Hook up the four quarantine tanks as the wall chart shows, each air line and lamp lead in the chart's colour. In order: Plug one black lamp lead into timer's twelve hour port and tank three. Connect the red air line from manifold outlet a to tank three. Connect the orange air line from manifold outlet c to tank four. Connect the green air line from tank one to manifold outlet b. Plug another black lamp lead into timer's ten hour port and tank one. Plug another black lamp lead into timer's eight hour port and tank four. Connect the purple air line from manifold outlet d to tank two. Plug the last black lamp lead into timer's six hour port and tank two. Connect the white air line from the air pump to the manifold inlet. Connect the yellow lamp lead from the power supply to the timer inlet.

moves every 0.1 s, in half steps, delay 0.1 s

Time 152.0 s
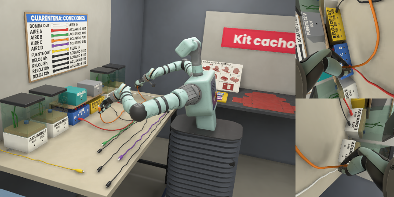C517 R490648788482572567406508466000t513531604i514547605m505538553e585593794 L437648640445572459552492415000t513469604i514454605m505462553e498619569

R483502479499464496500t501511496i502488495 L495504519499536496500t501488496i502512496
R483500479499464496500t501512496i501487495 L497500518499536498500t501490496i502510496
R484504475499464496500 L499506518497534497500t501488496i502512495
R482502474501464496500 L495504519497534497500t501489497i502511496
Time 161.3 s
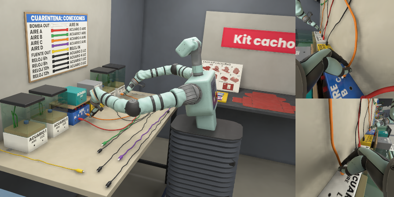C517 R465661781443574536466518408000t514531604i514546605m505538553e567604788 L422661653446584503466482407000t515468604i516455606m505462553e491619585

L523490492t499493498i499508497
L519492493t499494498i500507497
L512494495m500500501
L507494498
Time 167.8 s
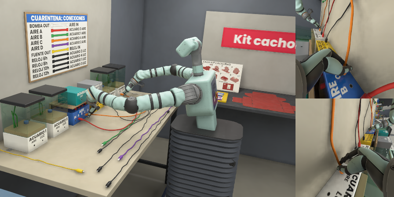C517 R464661781443574536466518408000t518531605i522546606m505538553e565605787 L417662655452588501467482407000t520466604i515459604m505462553e488618595

R486498505
hold
hold
L499496502t497491497i502508497
L502494501502500501500t499497499i500502499
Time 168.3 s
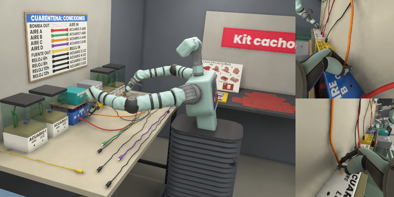C517 R463660781444574536466518408000t519532604i522547606m505538553e564605787 L417662655452588501467482407000t519466604i515459604m505462553e488618595

L502492499506500502500t500501500i499500500
L505490497507500504500t500501500i499499500
L507486498509498506500t500502500i500499500
L507482498511498507500t500502500i500499499
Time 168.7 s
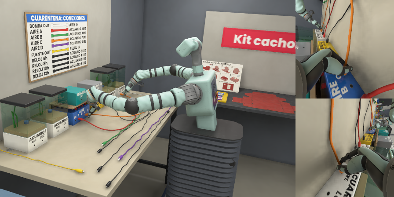C517 R463661781444575536466518408000t520532604i522547606m505538553e564605787 L418661655450586504467485407000t520468604i514455605m505462553e490619590

L507478496514500510500t498506500i499494499m500500502
L505474495516500510500t494507500i499493499
L503474495516498510500t492507500i499493499m500501506
L501478496516498510500t494503500i499496500m500500504e510504472
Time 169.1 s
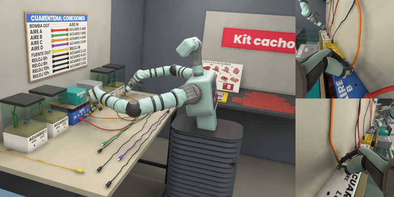C517 R463660781444574536466518408000t520532604i522547606m505538553e564605787 L419656654443581512469493405007t517475605i513448605m505462555e492621583

L501484496512500507500t497500500m500499503
L501486498511500507500m500500502
L501490498507500506500i500501501m500500502
L501494498503500503500
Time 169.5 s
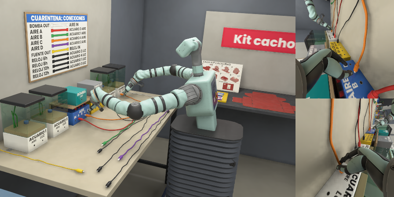C517 R463661781444574536466518408000t520532604i522547606m505538553e564605787 L420652654438576519470499405010t513476605i513445605m506463559e494621579

Lm500500502
hold
hold
Lm500500501
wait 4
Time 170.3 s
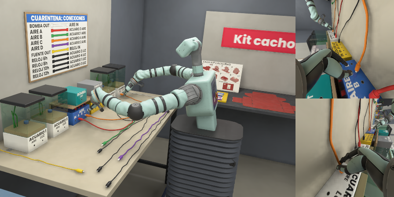C517 R463661781444574536466518408000t520532604i522547606m505538553e564605787 L420651654437575520470500405009t513476605i513446606m506463562e494621579

L498502501
hold
L498500501
hold
hold
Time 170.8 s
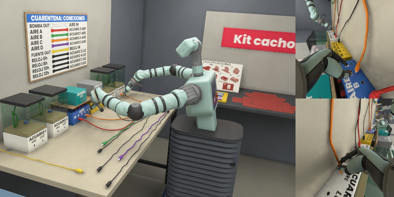C517 R463661781444574536466518408000t520532604i522547606m505538553e564605787 L419652654437576520470500405009t513476605i513446606m506463562e494622579

L500506500
L502516501
L504524501
L506528500
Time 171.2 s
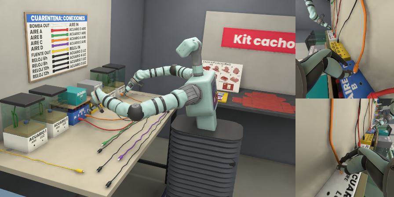C517 R463661781444574536466518408000t520532604i522547606m505538553e564605787 L420655655437575519470500405009t513476605i513446606m506463562e494623579

L506526502
L502522501
L500518500
L500512500
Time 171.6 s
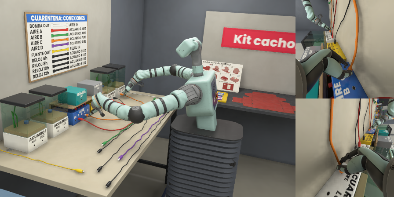C517 R463661781444574536466518408000t520532604i522547606m505538553e564605787 L421660655437575520470500405009t513476605i513446606m506463562e495626579

L500508500
L500506500
hold
hold
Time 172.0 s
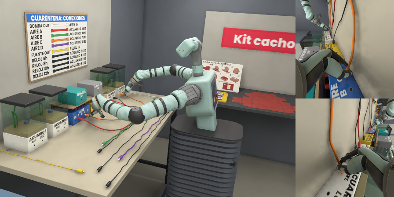C517 R463661781444574536466518408000t520532604i522547606m505538553e564605787 L421662655437575520470500405009t513476605i513446606m506463562e495627579

Lt500497500i500502500
Lt500496499i501506499
Lt500498500i501504500
Lt500495500i501506500
Lt499501500
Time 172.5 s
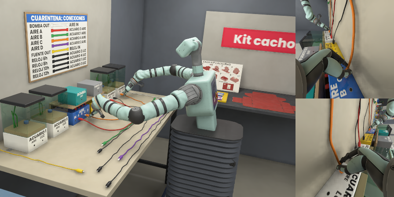C517 R463661781444574536466518408000t520532604i522547606m505538553e564605787 L421662655437575519470500405004t513473605i514451606m506463562e495627579

Li500506500
Lt499499500i500505500
Lt500494499i500505498
Lt501492499i501504498m500500497
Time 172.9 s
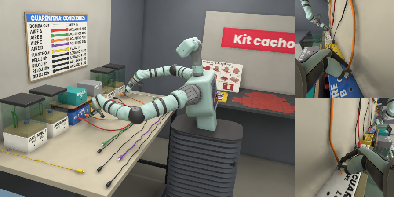C517 R463661781444574536466518408000t520532604i522547606m505538553e564605787 L421662655437575520470500405002t513473605i514455606m506463562e495627579

Lt501491498i501504498
Lt500493498i501505498
Lm500500497
hold
hold
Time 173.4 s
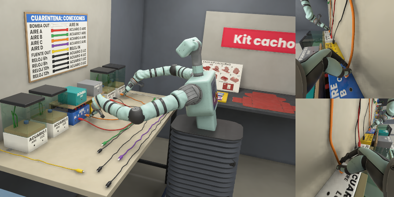C517 R463661781444574536466518408000t520532604i522547606m505538553e564605787 L421662655437575519470500405000t513471604i514454605m506463557e495627579

L499498498
L497496495
L495494495
L495494495
Lt500494498i501506498m500500499
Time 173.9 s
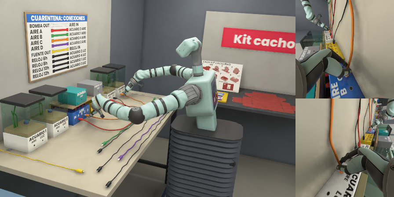C517 R463661781444574536466518408000t520532604i522547606m505538553e564605787 L421661654437576520470500405000t513471604i514454605m506463557e495626579

Lt500493498i501507498
Lt500492498i501509497m500500498
Lt501491498i501510497m500500498
Lt501488496i502512495m500500498
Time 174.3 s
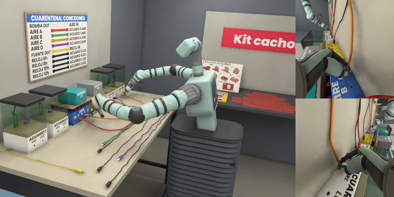C517 R463661781444574536466518408000t520532604i522547606m505538553e564605787 L420661654437576520470500405000t513471604i514455606m506463556e495626579

R494500500 L496500499t502485495i503515494m500499498
R497500497499500502500 L494500500t502484494
R501502496 L493500502
R503502495 L493500502m500500499
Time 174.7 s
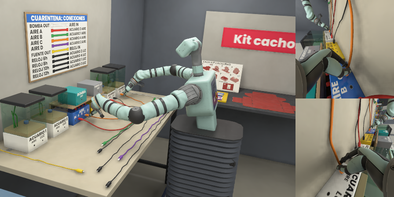C517 R464661781443574536466518408000t519532604i522546606m505538553e565605787 L420661654438576520470500405000t513470604i514456605m506462553e495626579

R503500495 L491498502502500501500
L491498504
R499500498 L489498503
R494500498 L486498505
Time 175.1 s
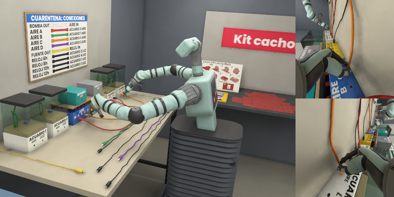C517 R464661781443574536466518408000t516531605i521546606m505538553e565605787 L420661654438576520470501405000t513470604i514456605m506462553e495627580

R492500500 L484498504
R489500501 L484500504
R487500501 L487500503
R485502502 L486500505
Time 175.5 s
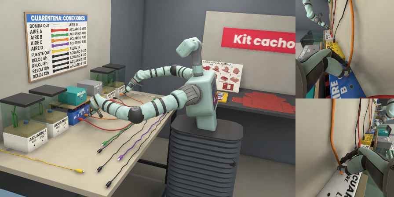C517 R464661781443574536466518408000t517531605i521546606m505538553e564606787 L419661655438576520470501405000t514470604i514456605m506462553e494627582

R484502504
R484502504
hold
hold
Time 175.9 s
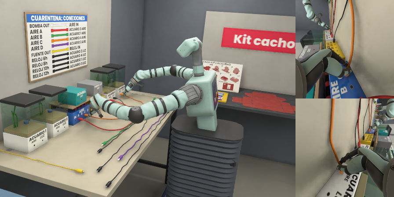C517 R463661781443574536466518408000t519532604i522547606m505538553e564606786 L419661655438576520470501405000t514470604i515456605m506462553e494627582

hold
R491504502
R496504501 L485500502
R500504500
R502504499
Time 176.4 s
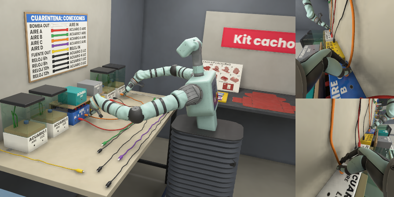C517 R464661781443574536466518408000t518532604i521546606m505538553e565606787 L419661655438576520470501405000t514470604i515456605m506462553e494627582

R502502499e504492501
R502502499
R499502498
R494502500
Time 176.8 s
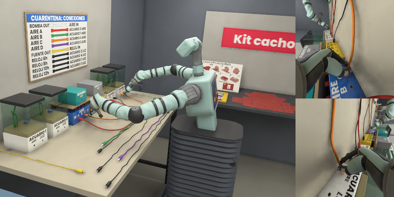C517 R465661781443574536466518408000t515532604i521546606m505538553e565605787 L419661655438576520470501405000t514470604i515456605m506462553e494627582

R491500502
R489502503
R487502503
R485502502
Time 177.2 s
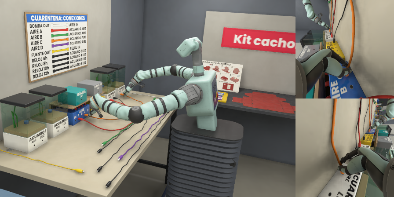C517 R464661781443574536466518408000t516532604i522546606m505538553e564605787 L419661655438576520470501405000t514470604i515456605m506462553e494627582

R484502504
R482500506
hold
hold
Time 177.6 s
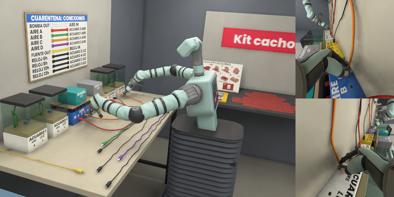C517 R464661782443574536466518408000t518533604i522547606m505538553e564606786 L419661655438576520470501405000t514470604i515456605m506462553e494627583

R487500501
R489498501498500501500t496510496i494487494m500500501
R492492500493500502500t496501499i493496498m500500505
R496484499491500504500t495493500i493504499m500498507
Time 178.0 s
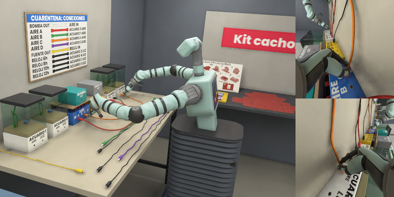C517 R464661781443575534466516407000t517532604i517548606m505537554e564606787 L419661655438576520470501405000t514470604i515456605m506462553e494627582

R498474501488502505500t495492500i496507499m500499507
R498466501486502507500t495492500i497507499m500500505
R502468501486500505500t498496501
R502472501488500505500i499501500m500500502
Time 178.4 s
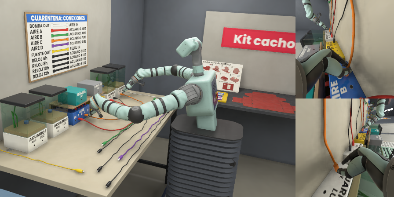C517 R464655781440576527465505407010t512524604i513555605m505537562e567606788 L419661655438576520470501405000t514470604i515456605m506462553e494627582

R500480500491500504500
R498488499t500501500
R498494499498502501500
hold
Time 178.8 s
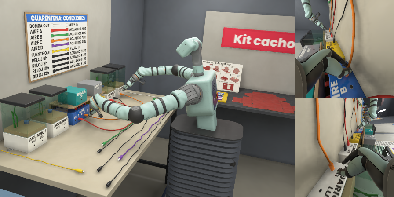C517 R464651781439575524464500407009t512524605i513555605m506536563e568606789 L419661655438576520470501405000t514470604i515456605m506462553e494627582

hold
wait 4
R496502501
R494504500
hold
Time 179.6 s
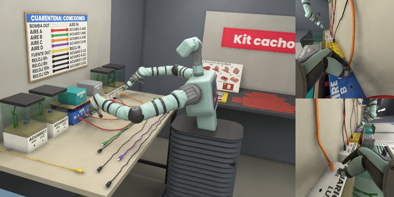C517 R464652781439575524464500407009t512524605i513555605m506536563e568606788 L419661655438576520470501405000t514470604i515456605m506462553e494627582

hold
hold
R500506500
R502514499
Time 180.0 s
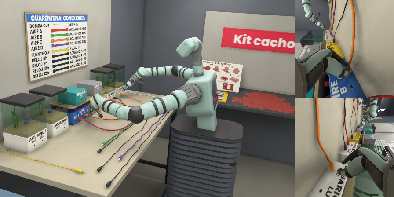C517 R464653781439575524464500407009t512524605i513555605m506536563e568607788 L419661655438576520470501405000t514470604i515456605m506462553e494627582

R502522499
R504526499
R502526499
R501520498
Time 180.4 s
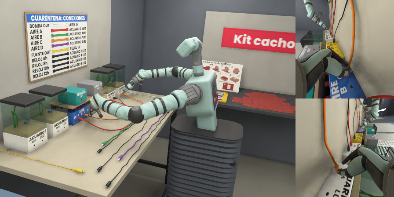C517 R465658781439575524464500407009t512524605i513555605m506536563e569610789 L419661655438576520470501405000t514470604i515456605m506462553e494627582

R500518500e496504499
R500514500
R498508499
R498504499
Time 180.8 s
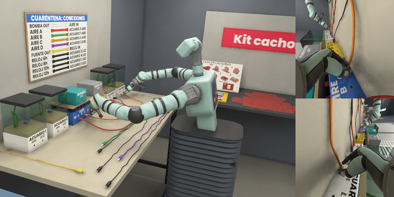C517 R465661781439575524464500407009t512524605i513555605m506536563e568610788 L419661655438576520470501405000t514470604i515456605m506462553e494627582

hold
hold
Rt500503500i500498501
Rt501504499i501498500
Rt501508498i501493498m500500498
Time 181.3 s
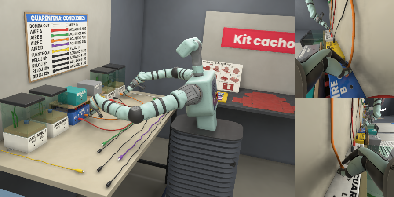C517 R465661781439575524464500407006t512526605i513553606m506536563e568611788 L419661655438576520470501405000t514470604i515456605m506462553e494627582

Rt500501500i500498500m500501500
Rt500501501i500499501
Rt500497501i500498501m500500501
Ri501495500
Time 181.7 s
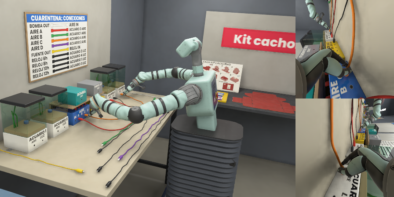C517 R465661781439575524464500407003t513528605i513550606m506537562e568611788 L419661655438576520470501405000t514470604i515456605m506462553e494627582

Ri501494500
Ri501494500
Rt500503499i500496499
Rt500507498i500494497m500500499
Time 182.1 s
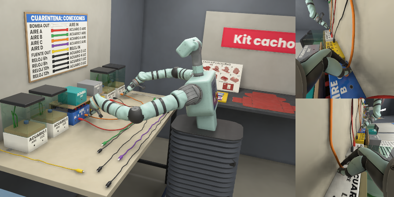C517 R465661781439575524464500407002t513527605i514546606m506537563e568611788 L419661655438576520470501405000t514470604i515456605m506462553e494627582

Rt501508498i501494497m500500497
Rt501506499i501495498
Rm500500497
Rm500500497
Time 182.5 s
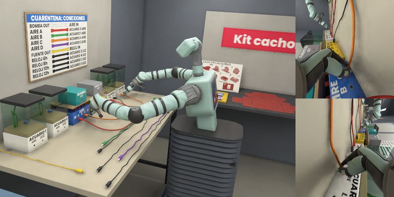C517 R465661781439575524464500407000t513529604i514546605m506537559e568611788 L419661655438576520470501405000t514470604i515456605m506462553e494627582

hold
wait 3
R498498501
hold
R498498501
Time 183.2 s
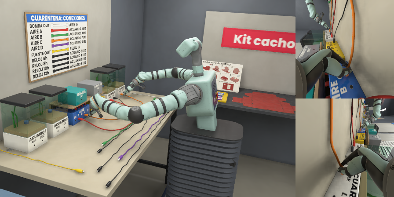C517 R465661781439575524464500407000t513529604i514546606m506537557e568610788 L419661655438576520470501405000t514470604i515456605m506462553e494627582

Rt500506498i501493498m500500499
Rt500507498i501492497m500500498
Rt500509498i501491497
Rt501511497i502488496m500500498
R494500500t502515495i503485494m500500498
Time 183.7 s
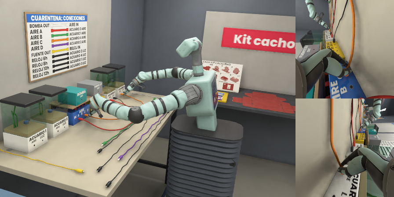C517 R465661781439575524464500407000t513529605i514546606m506537556e568610788 L419661655438576520470501405000t514470604i515456605m506462553e494627582

R489500501t502516494i503484493
R489500501t501516494m500501498
R489500501
R485500502
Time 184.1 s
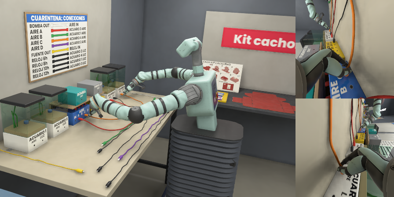C517 R465661781439576524464500407000t514530604i514545606m506537553e567611788 L419661655438576520470501405000t514470604i515456605m506462553e494627582

R484500506500500500500
R483500508
R481500507
R484504504
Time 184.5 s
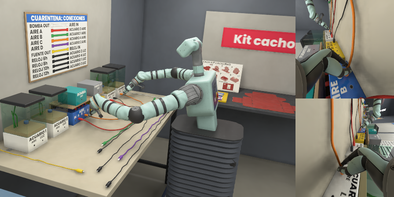C517 R463661781439576524464500407000t514529605i514544605m506538553e566611787 L419661655438576520470501405000t514470604i515456605m506462553e494627582

R484504506
hold
hold
R490504506t500514495i502488495m500500501 L491500502t500486495i502512494m500500501
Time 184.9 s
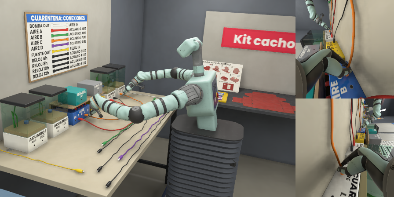C517 R463661781439576524464500407000t515529605i515544605m506538553e566612787 L419661655438576520470501405000t514470604i515456605m506462553e494627582

R495504503t499507498i500496498m500499504 L496500499t499494498i500503498m500501504
R502504501t498498500i499506500m500498507 L502500499t499502500i498494500m499500506
R506502500t498495500i498510500m500500505 L509498498t498506501i496491500m500501508
R507492498t498495500i498510500m500500505 L511488497t498507501i497491500m500501506
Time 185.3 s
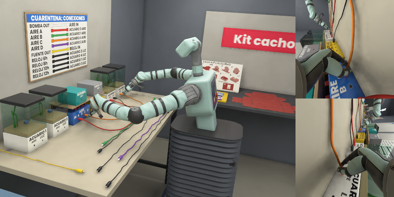C517 R463662781439576524464500407003t514527605i514549605m506536559e567611788 L419662654438576520470501405002t514471604i514451605m505463559e495627580

R511476499500502500500t498496500i498508500m500500504 L511478497500498500500t499506500i498492500
R518460503498508499500t499499500i499502500 L514470495499490498500t499502500i499497500
R523452508499514498500 L514468495499482496500
R523456516497522495500 L510470494499474496500i500501500
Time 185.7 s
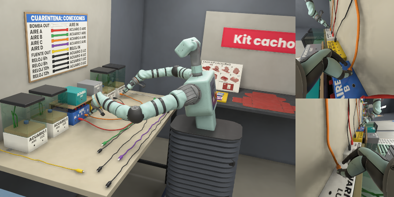C517 R466655783441576527458500409009t512524605i513555605m506536562e571605790 L421657653438577515478501403009t512476605i512445605m506464562e495623577

R519464524496530493500e510450503 L508476494498468493500
R517472527496532493500 L506476493500466492500
R516476531495534495500 L505474491500466492500
R516480533495534495500 L505476489500468492500
